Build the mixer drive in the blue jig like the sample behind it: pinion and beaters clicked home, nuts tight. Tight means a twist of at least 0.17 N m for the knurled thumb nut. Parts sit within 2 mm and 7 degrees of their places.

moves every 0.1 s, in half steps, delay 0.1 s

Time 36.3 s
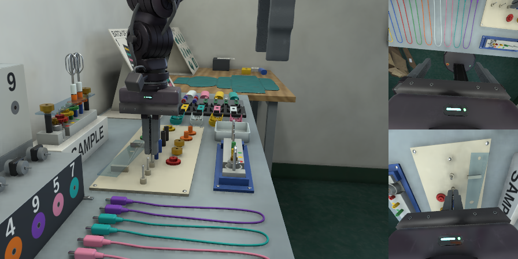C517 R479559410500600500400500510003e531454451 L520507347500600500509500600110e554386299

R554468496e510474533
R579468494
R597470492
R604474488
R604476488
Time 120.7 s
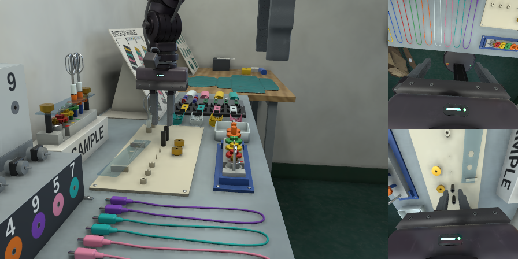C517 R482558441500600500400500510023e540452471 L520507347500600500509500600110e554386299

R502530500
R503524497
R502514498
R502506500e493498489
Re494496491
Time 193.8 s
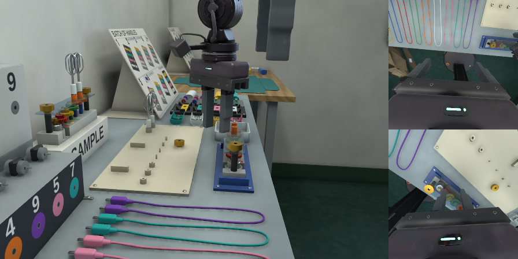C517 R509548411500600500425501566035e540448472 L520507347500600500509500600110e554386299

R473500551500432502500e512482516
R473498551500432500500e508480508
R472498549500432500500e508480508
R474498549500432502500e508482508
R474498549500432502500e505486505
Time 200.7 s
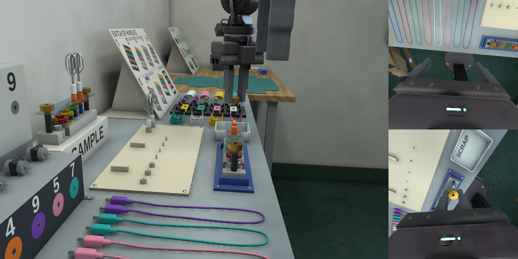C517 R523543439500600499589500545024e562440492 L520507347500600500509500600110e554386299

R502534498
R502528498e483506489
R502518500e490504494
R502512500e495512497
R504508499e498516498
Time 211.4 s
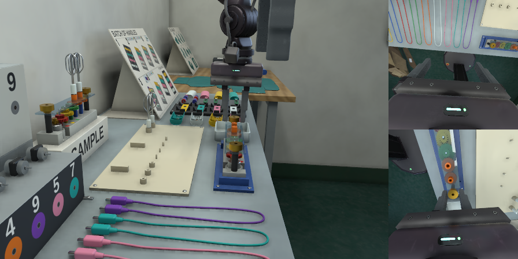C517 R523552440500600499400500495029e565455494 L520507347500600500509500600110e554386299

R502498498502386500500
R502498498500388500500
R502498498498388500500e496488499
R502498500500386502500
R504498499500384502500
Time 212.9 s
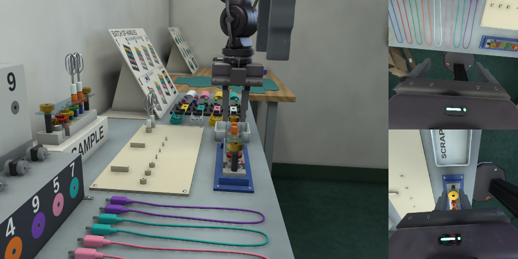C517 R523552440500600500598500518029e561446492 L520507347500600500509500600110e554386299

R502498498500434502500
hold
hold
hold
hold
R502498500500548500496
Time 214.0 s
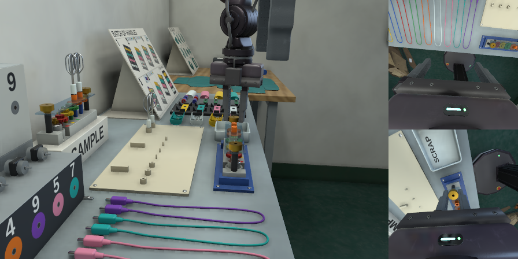C517 R523552440500600500586500448024e562448492 L520507347500600500509500600110e553386299

R502500498500614500500
R502498500500614500500e503512503
R502498500500614500500
R502498500500614500500
R502500500500614500500e500506500
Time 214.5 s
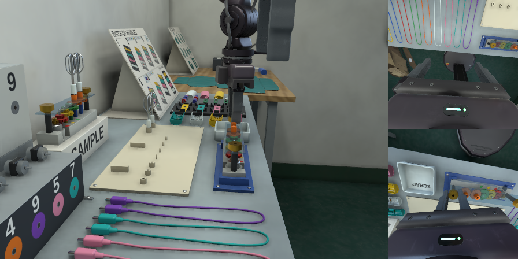C517 R523552439500600500494500400024e563452493 L520507347500600500509500600110e554386299

R502500500500614500500
R502500500500614500500
R502498500500614502500
R502498502500614500500e502506502
R502498502500614500500
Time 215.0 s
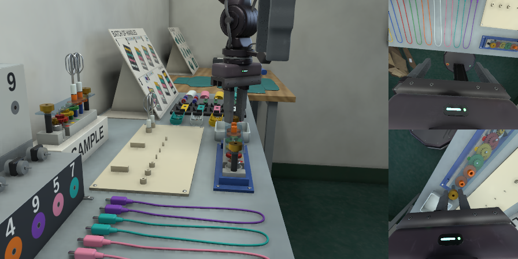C517 R523552439500600500408500460024e564454493 L520507347500600500509500600110e554386299

R502498502500614500500
R502498502500614500500
R502498502500614500500
R502498502500614500500e497506497
R502498502500614500500
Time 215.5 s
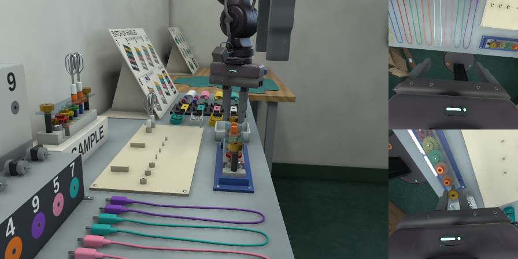C517 R523552439499600500422500563024e565457494 L520507347500600500509500600110e554386299

R504498501500614498500
R504498501500614498500
R504498501500606500510e497504497
R504498501500566500505
hold
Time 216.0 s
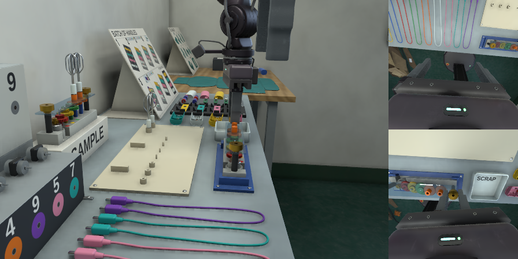C517 R523552439499600500504500600024e566459494 L520507347500600500509500600110e554386299

hold
R502498498500492500500
R500500498500452500500
R500500498500408500500
R502498498500388500500
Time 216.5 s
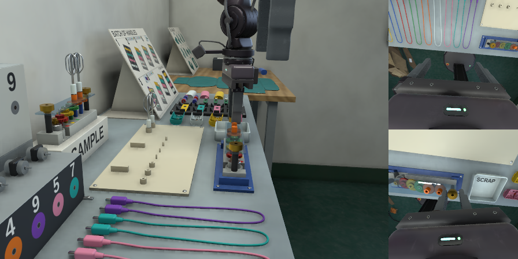C517 R523553440500600500470500595029e566458494 L520507347500600500509500600110e554386299

R502498500500386500500e493490497
R502498500500386500500
R502498498500386502500
R503498497500386502500e490488494
R504498499500386500500
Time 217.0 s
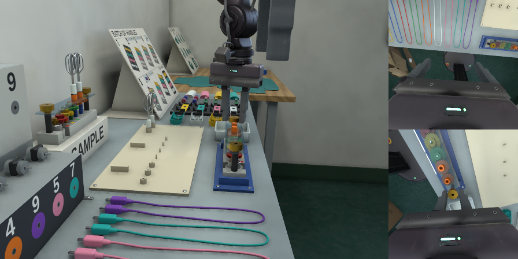C517 R523553440500600500401500517029e565455494 L520507347500600500509500600110e554386299

R502498500500386500500
R502498498500386502500
R500498498500386502500e491486496
R502498500502386500500
R502498500500388500500
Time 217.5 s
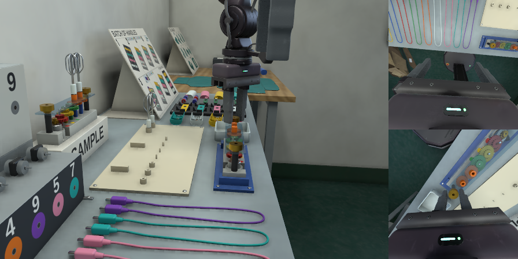C517 R523552440500600500440500420029e564452493 L520507347500600500509500600110e554386299

R502498498500386500500
R502498498500386502500
R503498497500386502500e493486497
R504498499500386500500
R502498498500386500500
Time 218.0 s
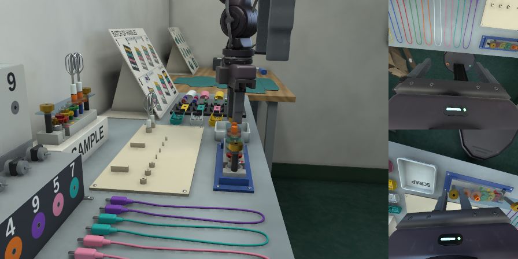C517 R523552440500600500543500410029e563450493 L520507347500600500509500600110e554386299

R500500498500388500500e490486494
R502500500500388500500
R502498500500386500500
R502498498500386500500
R502498498500386502500e488484491
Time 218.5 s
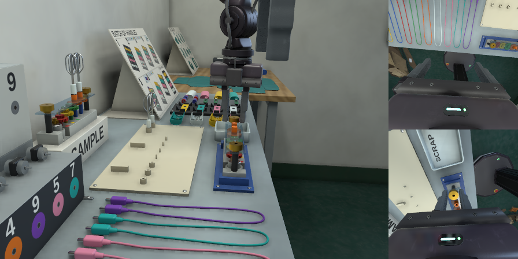C517 R523553440500600500600500496029e561447492 L520507347500600500509500600110e554386299

R502498500500394502492
R502498500500434500500
R502498498500478500500
hold
R502498500500500500500
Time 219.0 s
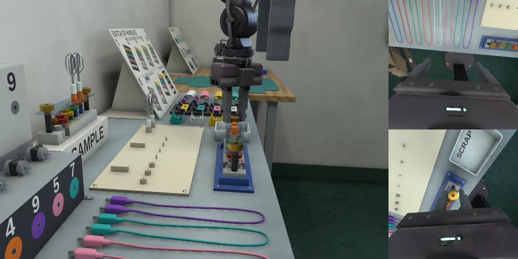C517 R523552440500600500589501545024e560444491 L520507347500600500509500600110e554386299

hold
hold
R502498500500500500496
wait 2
R503498497500548500500
R503498497500598500500
R502498498500614500500
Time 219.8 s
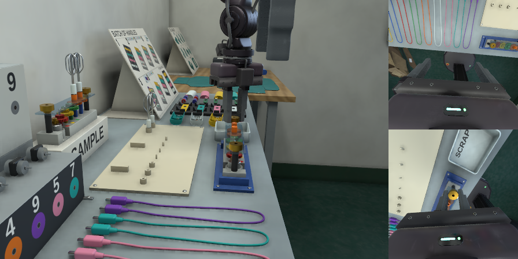C517 R523552440500600500598500521024e561446492 L520507347500600500509500600110e554386299

R502498498500614500500e500512500
R502498498500612500500
R502498498500614500500
R502498498500614500500e500512502
R502498500500614500500
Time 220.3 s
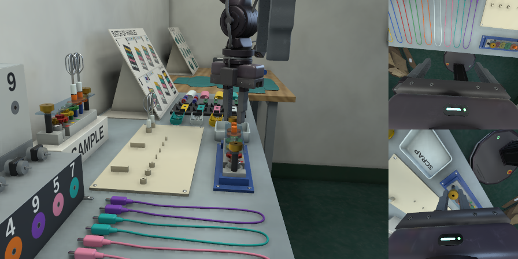C517 R523553440500600500564500423024e562449492 L520507347500600500509500600110e554386299

R502498500500614500500
R502498500500614500500e502510502
R502498500500614500500
R502498500500614500500
R502498500500614500500e503506503
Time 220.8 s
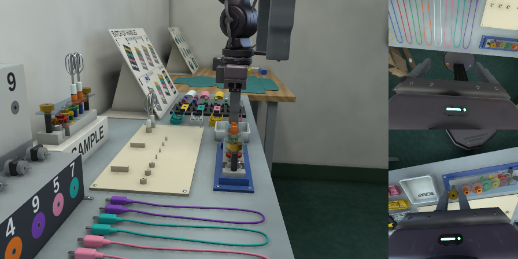C517 R523553439500600500462500408024e564453493 L520507347500600500509500600110e554386299

R502498500500614500500
R502498502500614500500
R502498502500614502500
R502498502500614500500e502506502
R502498502500614500500
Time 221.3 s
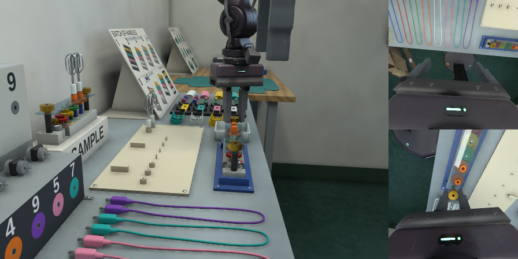C517 R523553439500600500400500491024e565455494 L520507347500600500509500600110e554386299

R502498502500614500500
R502498502500614500500
R502498502500614498500e500506500
R504498501500614498500
R504498501500614498500
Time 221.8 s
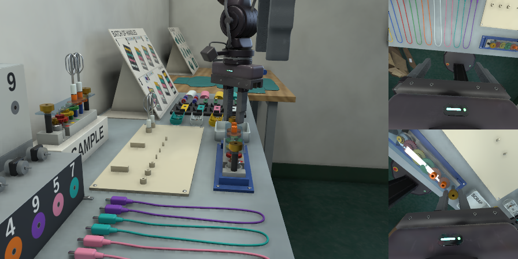C517 R523553439500600500446500584024e566458494 L520507347500600500509500600110e554386299

R504498501500606500510e500506498
R504498501500566500505
R504498499500524498500
hold
hold
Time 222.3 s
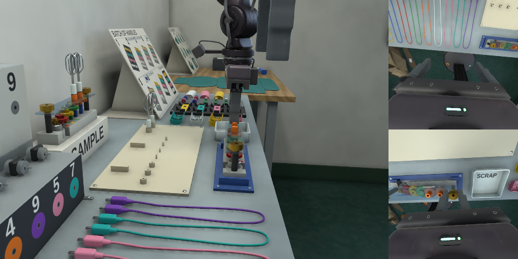C517 R523553439500600500506500600029e566459494 L520507347500600500509500600110e554386299

hold
R502500500500490500500
R502500500500450502500
R502498500500408502500
R502498498500390500500e494490499
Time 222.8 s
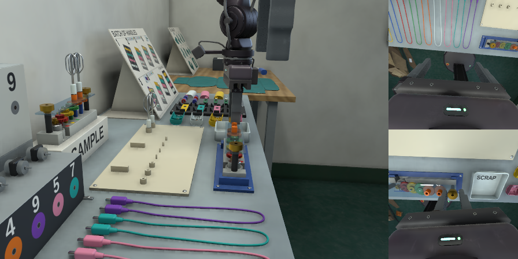C517 R523553440500600500480500598029e567458494 L520507347500600500509500600110e554386299

R502498498500386500500
R500498500502386500500
R502498500502386500500e491488498
R502498498500386500500
R502498498500386500500
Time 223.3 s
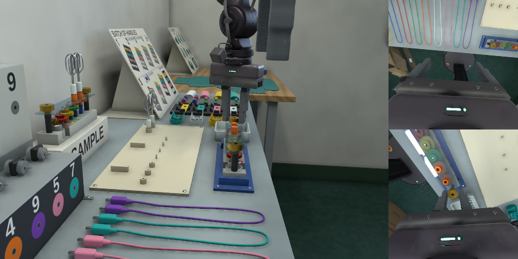C517 R523553440500600500404500527029e565456494 L520507347500600500509500600110e554386299

R502498500500386502500
R502498500500388502500e493488495
R502498500500388500500
R502498498500386500500
R503500497500386500500
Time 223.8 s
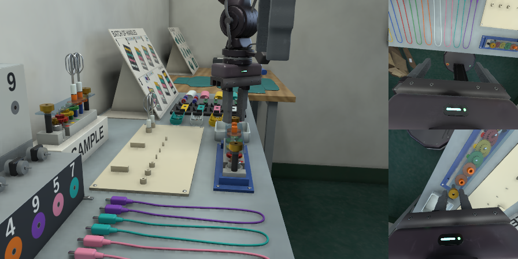C517 R523553440500600500431500428029e564453493 L520507347500600500509500600110e554386299

R503500497500386500500e491486496
R502498498500386500500
R502496498500386502500
R502498500500386502500
R502498500500386500500e491486496
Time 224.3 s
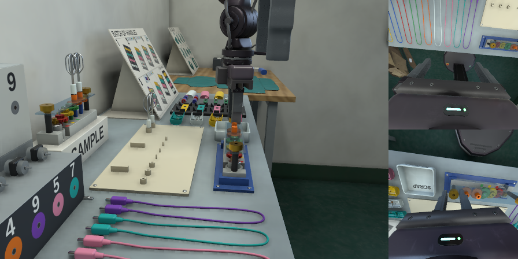C517 R523553440500600500532500405029e563450493 L520507347500600500509500600110e554386299

R502498498500386500500
R502498498500386500500
R502500498500386500500e490486494
R502498500500386500500
R502498500500386500500
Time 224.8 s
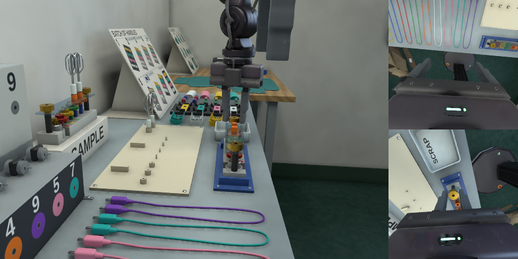C517 R523553440500600500599500485029e561446492 L520507347500600500509500600110e554386299

R502500498500394500487
R502498498500436502500
R502498500500478500500
R502498500
hold
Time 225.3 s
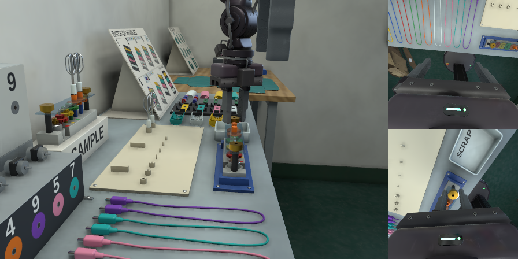C517 R523553440500600499589500546024e561445491 L520507347500600500509500600110e554386299

hold
hold
R502498500500500500490
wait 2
R502498500500550500500e495502495
R502498498502598500500
R502498498502612500500
R502500500500614500500
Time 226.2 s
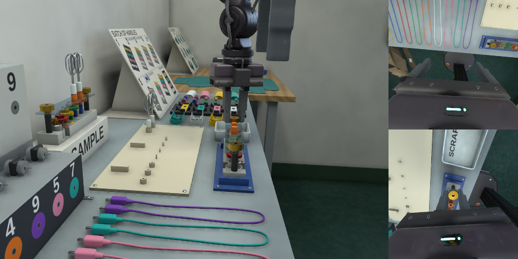C517 R523553440500600500600500500023e561447492 L520507347500600500509500600110e554386299

R502500500500614500500e500514502
R502498498500616500500
R502498498500616500500
R502498498500614500500e500510500
R502498500500614500500
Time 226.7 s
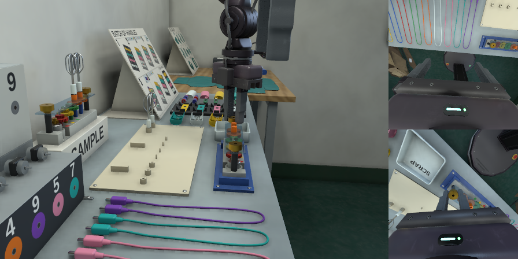C517 R523553440500600500545500411023e562450492 L520507347500600500509500600110e554386299

R502498500500614500500
R502498500500616500500
R502498500500616500500e502510502
R502498500500616500500
R502498500500614500500
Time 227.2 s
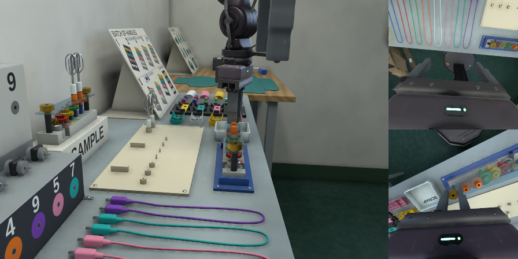C517 R523553439500600500441500419023e564454493 L520507347500600500509500600110e554386299

R502498500500614502500e502506502
R502498502500616502500
R502498502498616500500
R502498502498614500500
R502498502500614500500e497506497
